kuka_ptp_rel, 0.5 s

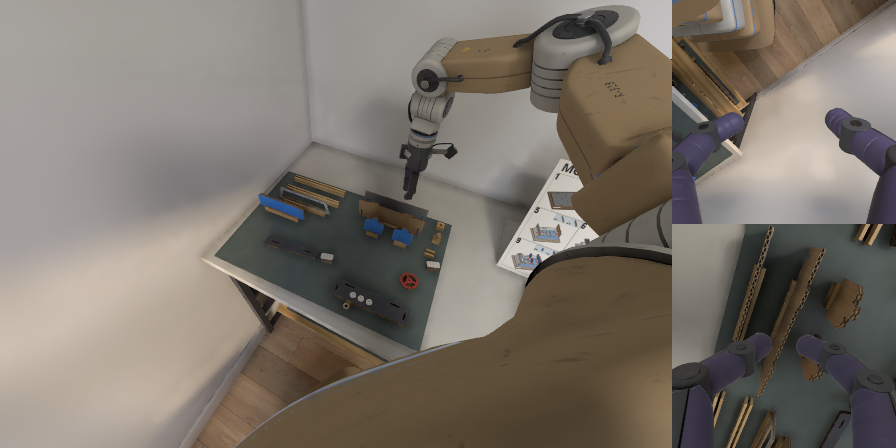R joints 99 49 -121 69 -70 16 -32, 418 -470 148, -4 4 -100, -79 61 5, 17, tips 0 -17 146, 0 17 147. L joints 10 143 49 130 -76 74 69, 180 297 503, 0 1 -100, 4 100 1, 60, tips 0 39 146, 0 -38 146. Torso joints 588. Base. Head -31 52. Camera 81 -40 651, 53 -32 -78, -52 -85 0

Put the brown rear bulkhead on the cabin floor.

R: PTP_REL {A1 -7.50, A2 -4.50, A3 3.96, A4 -6.49, A5 2.02, A6 0.30, A7 14.75}
R: GRIP(20.0)
R: SET_thumb({thumb_x 0.0, thumb_y -2.1, thumb_z 0.0})
L: PTP_REL {A1 -0.09, A2 0.04, A3 -0.05, A4 -0.07, A5 0.01, A6 -0.07, A7 -0.06}
L: GRIP(60.2)
SET_base({forward -0.3, left -0.1, turn_left -0.01})
